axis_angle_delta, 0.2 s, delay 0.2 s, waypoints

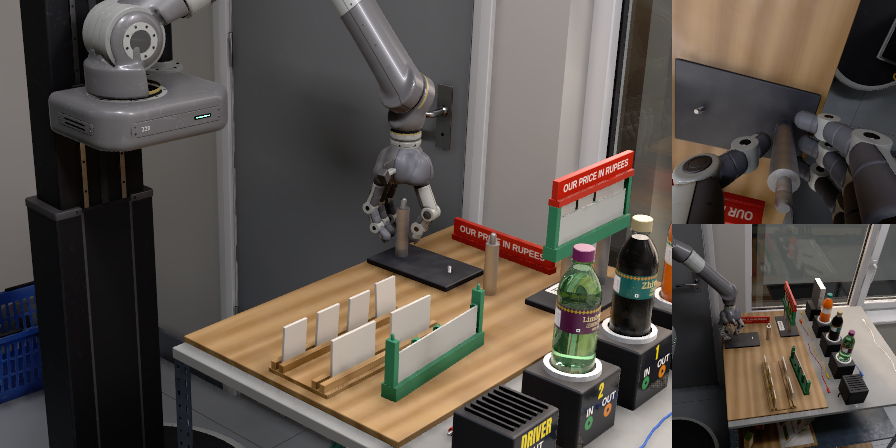R 389 406 80, 0 0 -100, -97 -25 0, 31, tips 0 -27 175, 30 20 176, 0 27 178, -30 20 176. Base. Camera 1774 -1084 865, -68 64 -36, 68 73 1

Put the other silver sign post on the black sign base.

position: 0.0 0.0 2.7; rotation: 0.17 -0.33 -0.93 0.1; gripper: 3.6; thumb: 0.0 -0.3 0.1; index: 0.0 0.8 0.2; middle: 0.0 0.2 0.0; ring: 0.0 0.7 0.2
base: 0.0 0.0 0.0
